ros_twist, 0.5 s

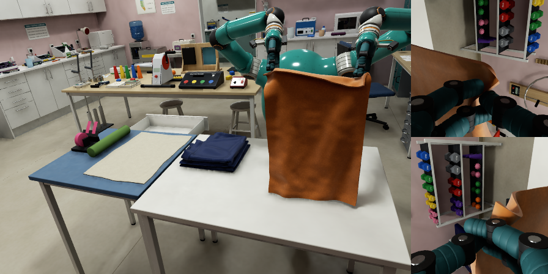R 624 -29 1276, 79 9 -60, -60 -5 -80, 0, tips 0 0 143, 12 -5 141, -12 9 146. L 628 230 1251, 79 -14 -59, 59 -9 80, 0, tips 0 8 144, 12 -4 146, -12 8 142. Base. Camera 1569 128 1476, -83 -37 -41, -36 93 -10

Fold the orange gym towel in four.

right_twist: {linear: {x: -0.095, y: 0.001, z: -0.079}, angular: {x: -0.02, y: 0.23, z: -0.04}}
right_gripper: {position: 0.000}
right_thumb: {thumb_x: 0.000, thumb_y: 0.000, thumb_z: 0.000}
right_index: {index_x: 0.000, index_y: 0.000, index_z: 0.000}
right_middle: {middle_x: 0.000, middle_y: 0.000, middle_z: 0.000}
left_twist: {linear: {x: -0.090, y: 0.001, z: -0.080}, angular: {x: -0.03, y: 0.23, z: 0.07}}
left_gripper: {position: 0.000}
left_thumb: {thumb_x: 0.000, thumb_y: 0.000, thumb_z: 0.000}
left_index: {index_x: 0.000, index_y: 0.000, index_z: 0.000}
left_middle: {middle_x: 0.000, middle_y: 0.000, middle_z: 0.000}
cmd_vel: {linear: {x: 0.000, y: 0.000}, angular: {z: 0.000}}
